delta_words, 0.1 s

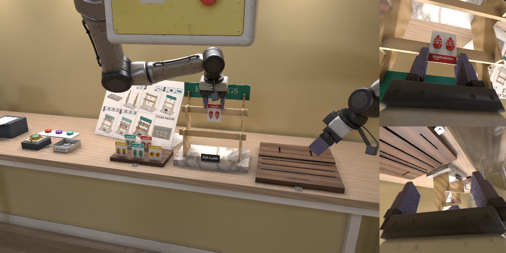R 399 353 875, -44 82 37, -64 0 -77, 94. L 92 295 1120, 7 94 34, -98 0 22, 49. Base. Camera 508, 0 32 95, 100 0 0

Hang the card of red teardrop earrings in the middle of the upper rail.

L up 2 tipaway 0 open 15
